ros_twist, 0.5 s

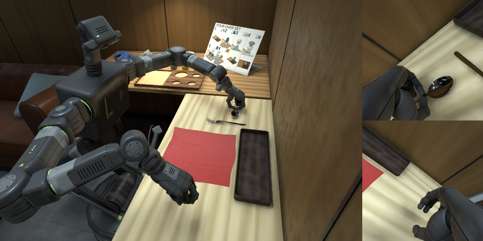R 520 -344 122, 0 0 -100, 100 0 0, 34, tips 15 23 124, 24 71 125, 6 71 125, -10 40 66, -21 39 60. L 620 321 9, 0 0 -100, -100 -4 0, 0, tips 17 -35 106, 19 -52 108, 6 -43 74, -10 -40 66, -21 -39 59. Base. Camera 678 -723 696, -27 76 -59, 95 29 -7

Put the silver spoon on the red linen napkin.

right_twist: {linear: {x: 0.000, y: 0.000, z: 0.000}, angular: {x: 0.00, y: 0.00, z: 0.00}}
right_gripper: {position: 0.034}
right_thumb: {thumb_x: 0.000, thumb_y: 0.000, thumb_z: 0.000}
right_index: {index_x: 0.000, index_y: 0.000, index_z: 0.000}
right_middle: {middle_x: 0.000, middle_y: 0.000, middle_z: 0.000}
right_ring: {ring_x: 0.000, ring_y: 0.000, ring_z: 0.000}
right_little: {little_x: 0.000, little_y: 0.000, little_z: 0.000}
left_twist: {linear: {x: -0.001, y: -0.006, z: 0.021}, angular: {x: 0.00, y: 0.00, z: 0.00}}
left_gripper: {position: 0.000}
left_thumb: {thumb_x: 0.001, thumb_y: -0.002, thumb_z: 0.000}
left_index: {index_x: 0.001, index_y: 0.002, index_z: 0.000}
left_middle: {middle_x: 0.000, middle_y: 0.000, middle_z: -0.007}
left_ring: {ring_x: 0.000, ring_y: 0.000, ring_z: -0.008}
left_little: {little_x: 0.001, little_y: -0.001, little_z: -0.005}
cmd_vel: {linear: {x: 0.000, y: 0.000}, angular: {z: 0.000}}
